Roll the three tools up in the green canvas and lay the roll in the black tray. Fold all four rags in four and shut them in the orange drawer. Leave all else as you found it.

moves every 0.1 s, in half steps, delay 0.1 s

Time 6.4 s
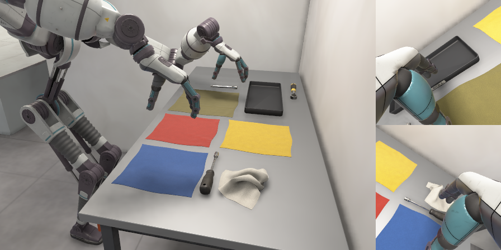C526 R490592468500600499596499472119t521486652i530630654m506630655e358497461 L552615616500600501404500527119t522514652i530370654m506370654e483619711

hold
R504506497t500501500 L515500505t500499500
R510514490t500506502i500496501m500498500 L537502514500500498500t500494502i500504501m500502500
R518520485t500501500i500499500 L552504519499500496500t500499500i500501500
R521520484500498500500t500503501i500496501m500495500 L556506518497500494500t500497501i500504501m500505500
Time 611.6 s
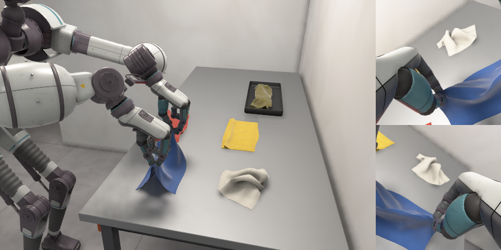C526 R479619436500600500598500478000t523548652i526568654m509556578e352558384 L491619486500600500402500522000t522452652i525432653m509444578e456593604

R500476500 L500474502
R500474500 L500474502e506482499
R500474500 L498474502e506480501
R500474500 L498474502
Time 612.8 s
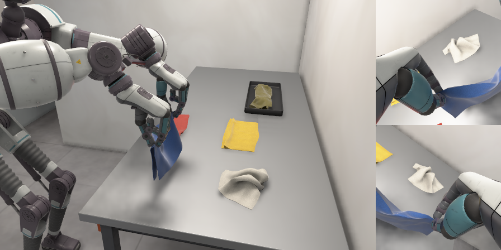C526 R479604436500600500598500478000t523548652i526568654m509556578e352552384 L490605487500600500402500522000t522452652i525432653m509444578e459585603

hold
hold
R498500500 L500498502
hold
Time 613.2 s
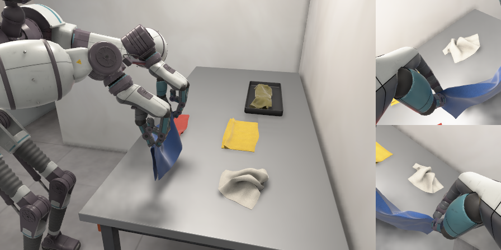C526 R479604436500600500598500478000t523548652i526568654m509556578e353552384 L490605487500600500402500522000t522452652i525432653m509444578e459585603

L500500502
hold
hold
hold
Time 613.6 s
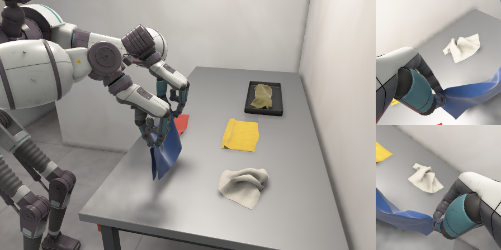C526 R479604436500600500598500478000t523548652i526568654m509556578e352552384 L490605488500600500402500522000t522452652i525432653m509444578e459585603

hold
hold
hold
hold
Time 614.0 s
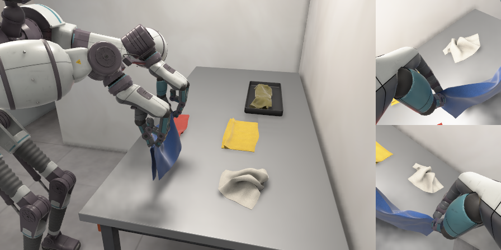C526 R479604436500600500598500478000t523548652i526568654m509556578e352552384 L490605488500600500402500522000t522452652i525432653m509444578e459585603

hold
hold
hold
hold
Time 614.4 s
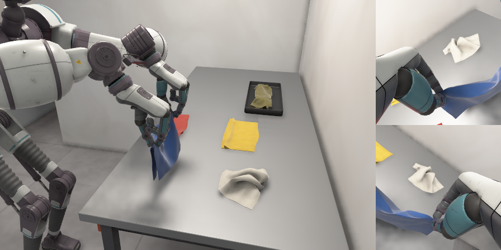C526 R479604436500600500598500478000t523548652i526568654m509556578e352552384 L490605488500600500402500522000t522452652i525432653m509444578e459585603

hold
hold
hold
hold
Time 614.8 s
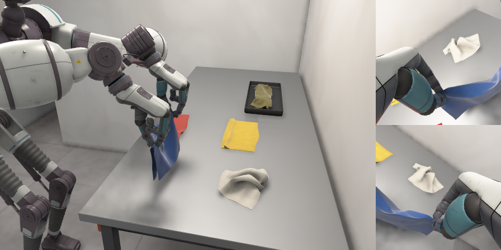C526 R479604436500600500598500478000t523548652i526568654m509556578e352552384 L490605488500600500402500522000t522452652i525432653m509444578e459585603

hold
hold
hold
hold
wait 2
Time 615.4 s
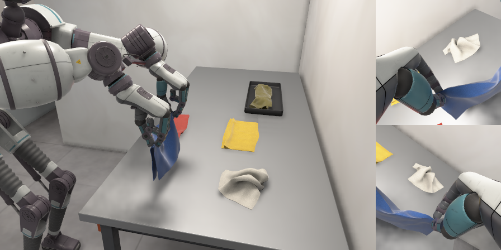C526 R479604436500600500598500478000t523548652i526568654m509556578e352552384 L490605488500600500402500522000t522452652i525432653m509444578e459585603

hold
hold
hold
hold
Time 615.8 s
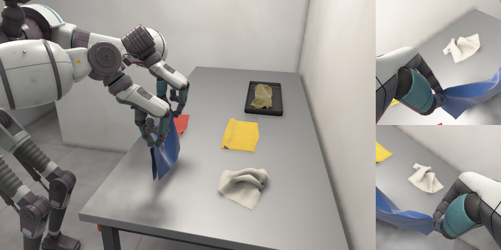C526 R479604436500600500598500478000t523548652i526568654m509556578e352552384 L490605488500600500402500522000t522452652i525432653m509444578e459585603

hold
hold
hold
hold
hold
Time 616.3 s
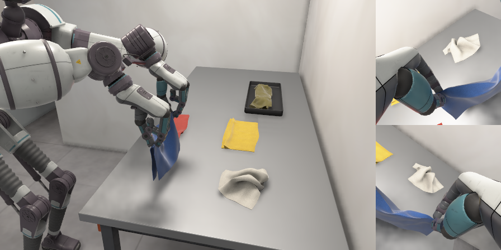C526 R479604436500600500598500478000t523548652i526568654m509556578e352552384 L490605488500600500402500522000t522452652i525432653m509444578e459585603

hold
hold
hold
hold
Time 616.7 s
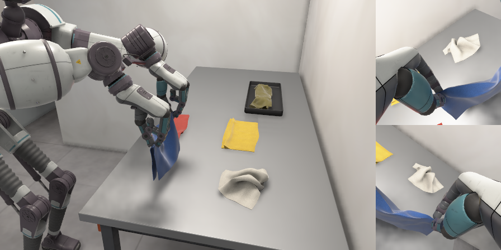C526 R479604436500600500598500478000t523548652i526568654m509556578e352552384 L490605488500600500402500522000t522452652i525432653m509444578e459585603

hold
hold
hold
hold
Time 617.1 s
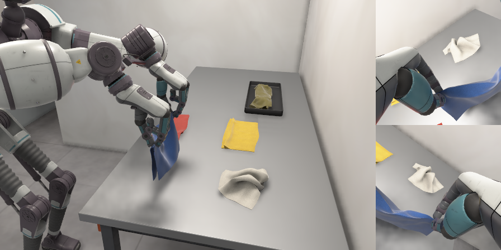C526 R479604436500600500598500478000t523548652i526568654m509556578e352552384 L490605488500600500402500522000t522452652i525432653m509444578e459585603

hold
hold
hold
hold
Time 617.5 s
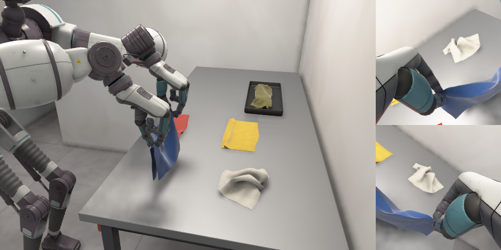C526 R479604436500600500598500478000t523548652i526568654m509556578e352552384 L490605488500600500402500522000t522452652i525432653m509444578e459585603

hold
hold
hold
hold
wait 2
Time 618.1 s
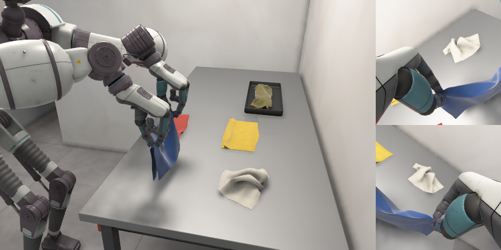C526 R479604436500600500598500478000t523548652i526568654m509556578e352552384 L490605488500600500402500522000t522452652i525432653m509444578e459585603

hold
hold
hold
hold
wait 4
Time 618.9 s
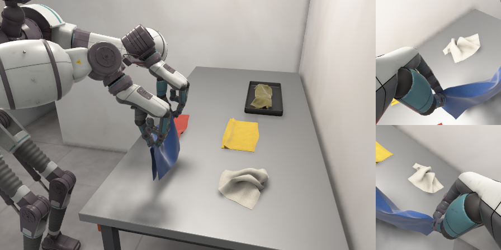C526 R479604436500600500598500478000t523548652i526568654m509556578e352552384 L490605488500600500402500522000t522452652i525432653m509444578e459585603

hold
hold
hold
hold
